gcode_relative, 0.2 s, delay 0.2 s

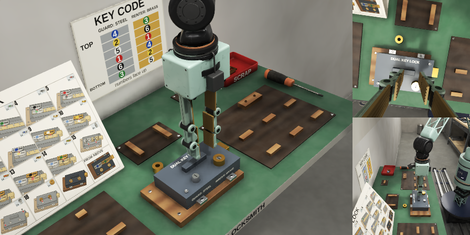R 816 138 111, 0 0 -100, -52 -85 0, 42. Base. Camera 619 887 750, 26 -77 -59, -96 -26 -8

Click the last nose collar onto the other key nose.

G91 G1 X40.0 Y-1.9 Z-13.0
